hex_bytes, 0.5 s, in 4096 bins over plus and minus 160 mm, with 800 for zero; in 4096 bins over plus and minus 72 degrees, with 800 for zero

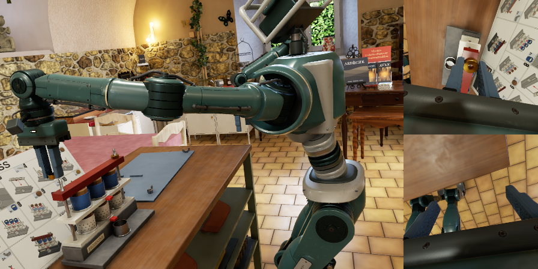R 144 359 1476, 0 100 0, 44 0 90, 110. L -383 231 730, 0 100 0, -94 0 33, 23. Base. Camera 1341, -3 25 97, 99 13 0

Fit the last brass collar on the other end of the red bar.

8008008008008008000007677F983A800800800E21800800800
